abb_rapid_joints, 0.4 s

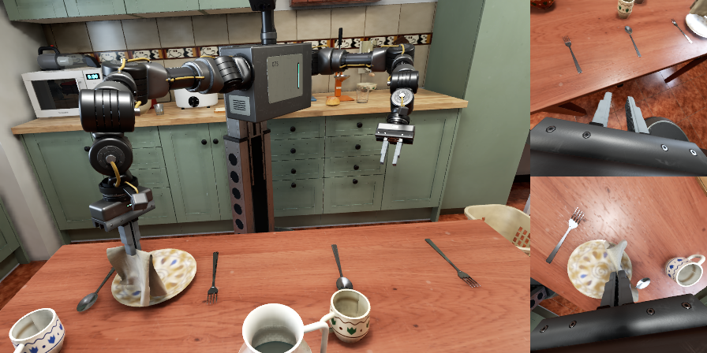R joints 121 82 -132 60 -79 7 -126, 349 -781 153, 3 -6 -100, 23 -97 7, 3. L joints 92 15 -106 88 -32 5 -92, 591 -58 176, 15 -65 -74, -98 -21 -1, 26. Torso joints 716. Camera 922 -953 535, -64 65 -41, 73 68 -5
T_ROB_R: MoveAbsJ [120.8,82.0,-131.5,59.6,-79.4,6.7,-126.0], vmax, fine, tool0;
T_ROB_R: g_MoveTo 2.5;
T_ROB_L: MoveAbsJ [92.3,15.3,-106.1,88.0,-32.4,5.0,-92.1], vmax, fine, tool0;
T_ROB_L: g_MoveTo 25.5;
Set_torso [716.2];

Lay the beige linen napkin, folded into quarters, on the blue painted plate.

T_ROB_R: MoveAbsJ [119.7,83.2,-132.4,50.2,-78.4,8.3,-135.5], vmax, fine, tool0;
T_ROB_R: g_MoveTo 5.1;
T_ROB_L: MoveAbsJ [92.3,15.3,-106.1,87.9,-32.4,5.1,-92.1], vmax, fine, tool0;
